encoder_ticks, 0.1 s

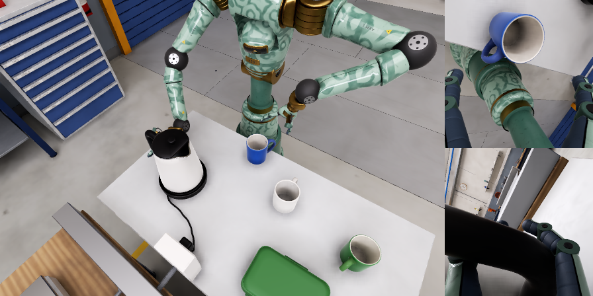R joints 53 20 -120 50 -47 -66 -56, 516 -156 87, 100 0 0, 0 -50 -86, 11, tips 0 -14 97, 0 8 97. L joints 88 88 -121 140 -112 45 -14, 231 193 193, 16 -39 -91, 34 -84 42, 83, tips 0 50 96, 0 -50 97. Torso joints 551. Camera 755 430 823, -45 -41 -79, -60 79 -7
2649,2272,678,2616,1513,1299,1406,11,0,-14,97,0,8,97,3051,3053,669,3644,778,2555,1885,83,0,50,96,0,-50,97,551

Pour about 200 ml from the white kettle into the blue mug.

2649,2271,678,2613,1512,1301,1408,0,0,-5,96,0,7,96,3051,3053,670,3644,778,2555,1885,83,0,50,96,0,-50,97,551
